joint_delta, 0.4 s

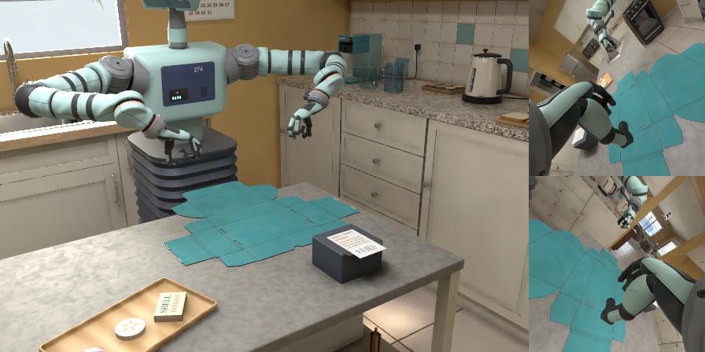R joints 61 75 -55 107 132 -57 -27, 467 -181 195, 4 17 -98, 25 95 18, 22, tips 13 15 91, 14 63 91, 5 37 63. L joints 62 75 -56 108 131 -56 -26, 467 179 195, 5 -17 -98, -26 95 -18, 22, tips 14 -16 90, 14 -63 91, 5 -36 63. Torso joints 273. Base. Camera 1636 -644 605, -81 48 -34, 52 85 -3

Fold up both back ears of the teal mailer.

R460500579528468468545499t500500500i499500500m500500500 L457502580527473471539501i500500500m500500500 T460 B500500500
